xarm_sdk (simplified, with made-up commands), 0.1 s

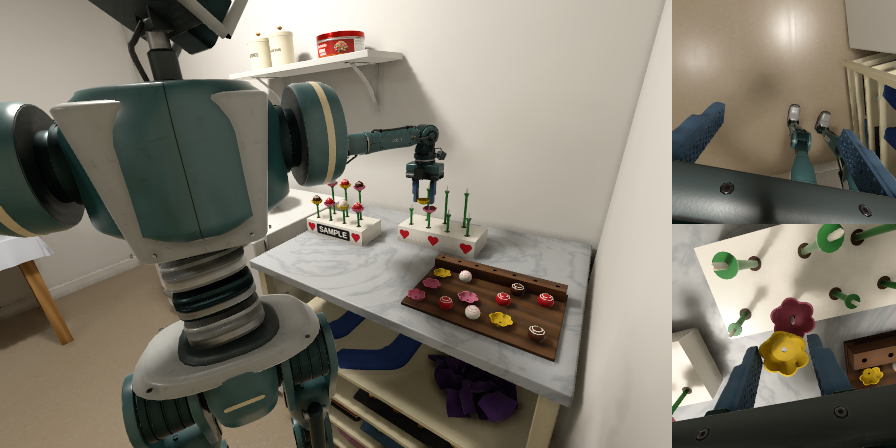R 301 -658 168, -1 0 -100, -89 -46 1, 45. L 473 317 269, 0 0 -100, 0 -100 0, 110. Base. Camera -513 -33 508, 87 -32 -38, -38 -92 -8
right.set_servo_cartesian([301.5, -658.1, 167.9, 179.6, 0.3, -62.4])
right.set_gripper_position(349)
left.set_servo_cartesian([473.3, 317.2, 269.1, 180.0, 0.0, 0.0])
left.set_gripper_position(850)
base.move(0.0, 0.0, 0.0)

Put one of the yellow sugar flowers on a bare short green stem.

right.set_servo_cartesian([343.2, -663.9, 171.4, 179.8, 0.1, -62.4])
right.set_gripper_position(333)
left.set_servo_cartesian([473.3, 317.1, 269.0, 180.0, 0.0, 0.1])
base.move(0.0, -0.1, 0.0)
